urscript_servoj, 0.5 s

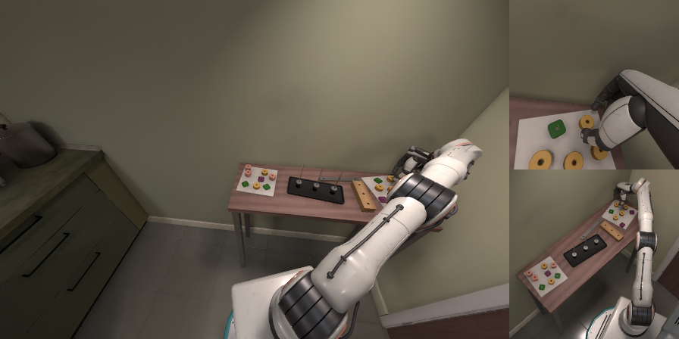R joints 68 58 44 14 60 -51, 481 -714 59, 12 14 -98, 74 -67 -1, 27, tips 21 33 177, 22 100 178, 9 61 105, -14 58 93, -30 55 84. Torso joints 491. Base. Camera 22 136 683, 71 -15 -69, -21 -98 0
servoj([1.1802, 1.0055, 0.7653, 0.2370, 1.0513, -0.8982])
rq_move(205)
set_thumb([0.021, 0.033, 0.177])
set_index([0.022, 0.100, 0.178])
set_middle([0.009, 0.061, 0.105])
set_ring([-0.014, 0.058, 0.093])
set_little([-0.030, 0.055, 0.084])
set_torso([0.491])
set_base([0.000, 0.000, 0.0000])

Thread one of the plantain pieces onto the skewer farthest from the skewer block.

servoj([1.1777, 1.0179, 0.8018, 0.2735, 0.9928, -0.9137])
set_thumb([0.022, 0.033, 0.177])
set_middle([0.009, 0.062, 0.105])
